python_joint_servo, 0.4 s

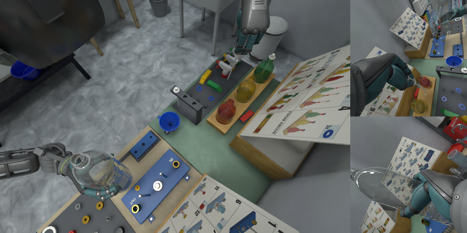R joints 78 74 -123 126 -65 -51 -129, 498 -197 238, 52 85 9, 85 -52 -7, 74, tips 12 3 124, 21 92 125, 4 92 125, -12 95 122. L joints 78 68 -63 100 100 -71 -17, 549 305 343, 0 -1 -100, -67 74 0, 2, tips 16 -37 124, 23 -54 125, 6 -54 126, -10 -43 56. Torso joints 384. Base. Camera 697 -78 710, -34 24 -91, 73 68 -9
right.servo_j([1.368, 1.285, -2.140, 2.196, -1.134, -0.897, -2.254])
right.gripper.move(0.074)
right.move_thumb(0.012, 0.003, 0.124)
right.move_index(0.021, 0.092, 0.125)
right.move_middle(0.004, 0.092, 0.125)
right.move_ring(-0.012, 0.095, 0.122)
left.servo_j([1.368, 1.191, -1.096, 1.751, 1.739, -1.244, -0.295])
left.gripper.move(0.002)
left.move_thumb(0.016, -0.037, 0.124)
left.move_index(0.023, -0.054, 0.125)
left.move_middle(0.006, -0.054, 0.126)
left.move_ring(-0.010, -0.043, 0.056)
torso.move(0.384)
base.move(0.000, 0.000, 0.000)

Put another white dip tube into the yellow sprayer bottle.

right.servo_j([1.369, 1.286, -2.140, 2.196, -1.133, -0.894, -2.256])
right.gripper.move(0.059)
right.move_thumb(0.014, 0.026, 0.124)
right.move_index(0.021, 0.078, 0.126)
right.move_middle(0.005, 0.084, 0.125)
right.move_ring(-0.012, 0.092, 0.122)
left.servo_j([1.376, 1.109, -1.077, 1.423, 1.786, -1.327, -0.570])
left.gripper.move(0.000)
left.move_thumb(0.015, -0.049, 0.120)
left.move_index(0.022, -0.048, 0.123)
left.move_middle(0.006, -0.047, 0.122)
torso.move(0.385)
